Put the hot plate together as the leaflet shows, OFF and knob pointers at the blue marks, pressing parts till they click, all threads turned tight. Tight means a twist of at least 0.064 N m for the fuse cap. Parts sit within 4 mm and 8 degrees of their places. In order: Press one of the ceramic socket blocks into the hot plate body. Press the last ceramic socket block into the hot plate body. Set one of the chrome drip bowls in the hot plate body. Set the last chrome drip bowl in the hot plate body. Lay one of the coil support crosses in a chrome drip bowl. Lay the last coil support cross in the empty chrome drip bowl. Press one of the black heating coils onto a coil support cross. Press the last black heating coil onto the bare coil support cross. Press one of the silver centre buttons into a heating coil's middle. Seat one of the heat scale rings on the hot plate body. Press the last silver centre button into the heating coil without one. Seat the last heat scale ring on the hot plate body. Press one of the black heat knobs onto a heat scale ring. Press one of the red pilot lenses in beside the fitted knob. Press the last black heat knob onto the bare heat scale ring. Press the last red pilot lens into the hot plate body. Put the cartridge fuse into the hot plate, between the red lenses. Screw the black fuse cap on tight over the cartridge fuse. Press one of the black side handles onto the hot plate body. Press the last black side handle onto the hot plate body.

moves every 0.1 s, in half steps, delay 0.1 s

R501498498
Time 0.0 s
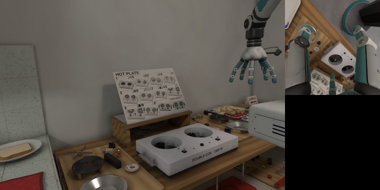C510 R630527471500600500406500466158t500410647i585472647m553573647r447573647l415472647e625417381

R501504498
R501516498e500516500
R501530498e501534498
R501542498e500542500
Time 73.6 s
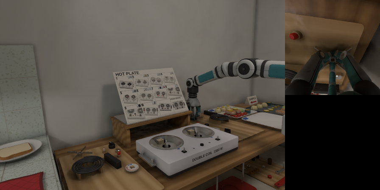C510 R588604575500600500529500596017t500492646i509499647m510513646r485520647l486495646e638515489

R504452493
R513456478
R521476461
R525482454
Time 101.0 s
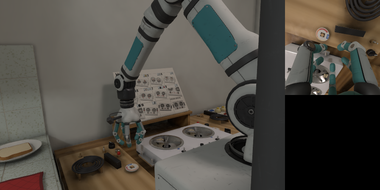C510 R479583440502600500502500600059t500463646i535489646m522530646r478530646l465489646e529453383

R396504464500468504500t500498500i502499500m501502500r499502500l498499500
R397506465498470503500t500495500i505498500m503504500r497504500l495499500
R397508465498472503500t500498500i502499500m501502500r499502500l498500500
R404508469501478503500t500495500i505498500m503504500r497504500l495499500
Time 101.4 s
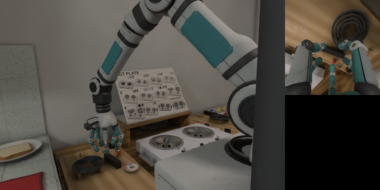C510 R455584432501600500479500598067t500458646i539487646m524534646r476534646l461487646e517459382

R420510474501484503500t500493500i507498500m504506500r496506500l493498500
R446516482499490502500t500490500i510497500m506508500r494508500l491497500
R469520489499496502500t500489500i511497500m507509500r493509500l489496500
R487518495t500489500i511496500m507509500r493509500l489496500
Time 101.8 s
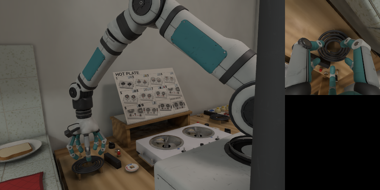C510 R441588428501600500471500596086t500448646i548484647m530541646r470541646l452485646e509465382

R499514497t500489500i511496500m507510500r493510500l489496500
R503508499t500489500i511496500m507510500r493510500l489496500
Rt500489500i511496500m507510500r493510500l489496500
Rt500489500i512496500m507510500r493510500l488496500
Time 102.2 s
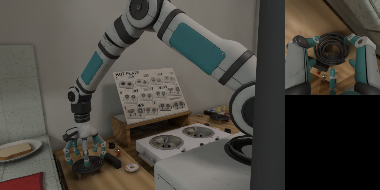C510 R441591428500600500471500596114t500435646i561480647m538553647r462552647l439480647e508467382

Rt500489500i512497500m507509500r493509500l488496500
Rt500489500i511497500m507509500r493509500l489496500
Rt500488500i511497500m507509500r493509500l489497500
Rt500489500i510497500m506509500r494509500l490497500
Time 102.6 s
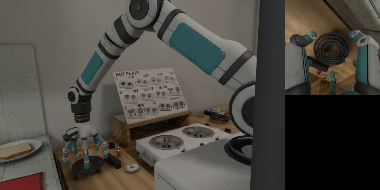C510 R441591428500600500471500596143t500420647i575476647m546564647r453564647l425475647e508466382

hold
Rt500498500
hold
hold
